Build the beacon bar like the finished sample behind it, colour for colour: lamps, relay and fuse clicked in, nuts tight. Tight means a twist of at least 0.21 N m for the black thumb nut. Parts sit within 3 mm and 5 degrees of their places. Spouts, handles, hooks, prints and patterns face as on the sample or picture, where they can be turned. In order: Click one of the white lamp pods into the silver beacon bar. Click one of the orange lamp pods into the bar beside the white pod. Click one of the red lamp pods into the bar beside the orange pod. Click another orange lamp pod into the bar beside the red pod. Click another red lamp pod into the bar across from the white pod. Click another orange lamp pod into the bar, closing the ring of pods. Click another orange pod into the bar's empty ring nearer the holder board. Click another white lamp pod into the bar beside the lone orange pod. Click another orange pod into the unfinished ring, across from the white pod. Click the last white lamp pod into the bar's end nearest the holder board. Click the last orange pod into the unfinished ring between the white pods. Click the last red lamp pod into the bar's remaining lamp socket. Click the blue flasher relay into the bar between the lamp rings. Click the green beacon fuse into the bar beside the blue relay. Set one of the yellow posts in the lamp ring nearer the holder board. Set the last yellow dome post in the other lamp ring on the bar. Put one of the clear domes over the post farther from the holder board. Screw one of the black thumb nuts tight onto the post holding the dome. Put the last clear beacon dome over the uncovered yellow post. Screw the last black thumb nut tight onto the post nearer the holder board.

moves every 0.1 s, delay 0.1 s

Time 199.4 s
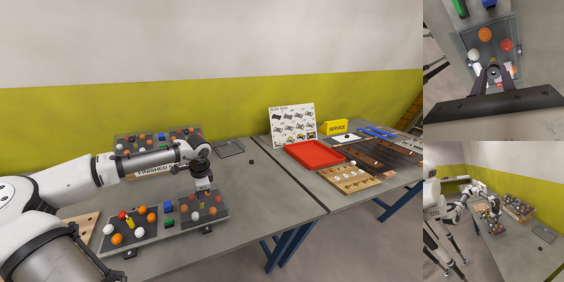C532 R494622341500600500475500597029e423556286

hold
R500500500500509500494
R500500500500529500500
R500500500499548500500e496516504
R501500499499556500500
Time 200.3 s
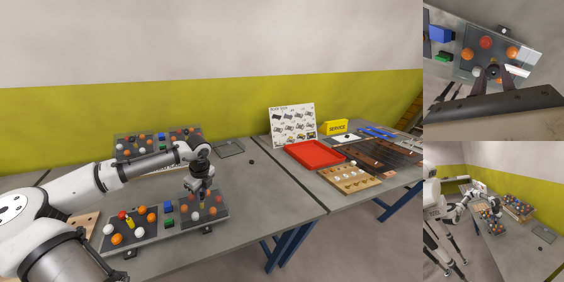C532 R494622341500600500572500570029e421566288

R500500499499558501500e499516505
R500500498499558501500
R500500498499558501500e500513504
R500500498499558501500
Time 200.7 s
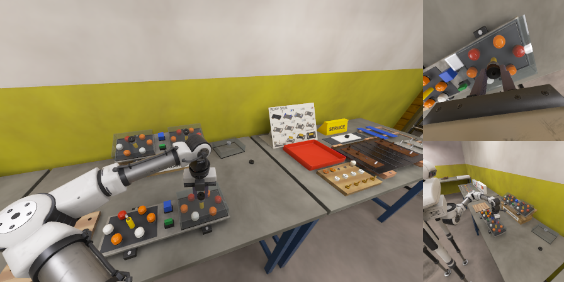C532 R494622341500600501600500497029e420572289

R500500498499558501500e501510504
R499500498499557501500
R499500498499558501500e501499501
R499500499499558501500e500492499
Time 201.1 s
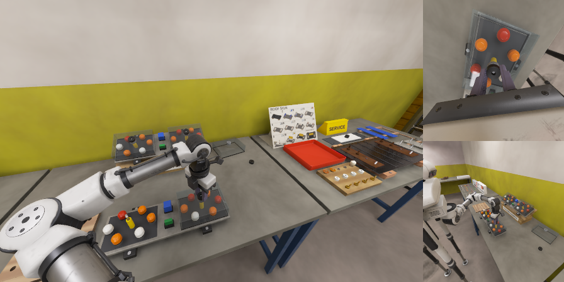C532 R494622341501600500567500426029e420578291

R499500499499558501500
R499500499500557501500e501506502
R499500499500558501500e500500500
R499500499500558501500e500491498
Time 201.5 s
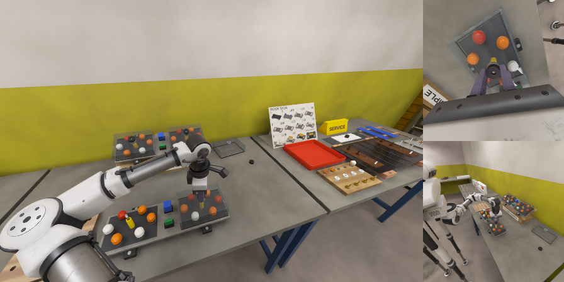C532 R494622341500600500494500400029e420578291

R499500499500558501500
R499500500500558501500e499508501
R499500500499558500500e500499500
R499501500499558500500e500491498
